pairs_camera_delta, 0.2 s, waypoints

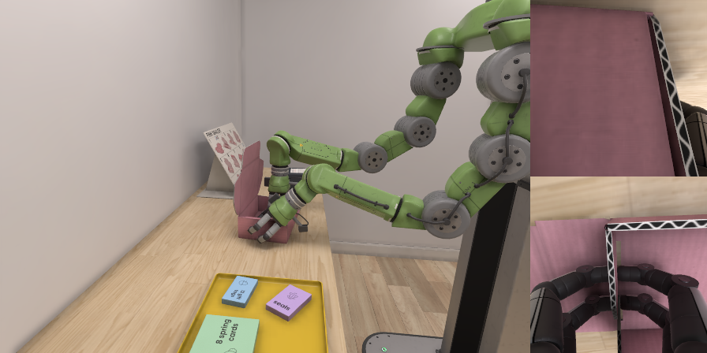R 46 137 1102, -2 97 26, -26 24 -94, 0, tips 19 -9 127, 18 4 128, -18 6 128, -18 -7 128. L -32 169 911, -71 64 27, -18 21 -96, 10, tips 18 14 129, 18 -11 126, -18 -11 128, -18 14 130. Base. Camera 418, 1 -96 -26

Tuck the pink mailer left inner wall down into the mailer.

R: position x=+4 y=+15 z=+5 rotation rx=+0.1 ry=+0.4 rz=-1.2 thumb thumb_x=+0 thumb_y=+9 thumb_z=-4 index index_x=+0 index_y=-14 index_z=-7 middle middle_x=+0 middle_y=-15 middle_z=-8 ring ring_x=+0 ring_y=+15 ring_z=-8 | L: position x=-1 y=+18 z=+5 rotation rx=+1.2 ry=+1.1 rz=+2.2 grip=+3 thumb thumb_x=+0 thumb_y=+0 thumb_z=-1 index index_x=+0 index_y=-3 index_z=+0 middle middle_x=+0 middle_y=-3 middle_z=+0 ring ring_x=+0 ring_y=-1 ring_z=-1 | base forward=+0 left=+0 turn_left=+0.0
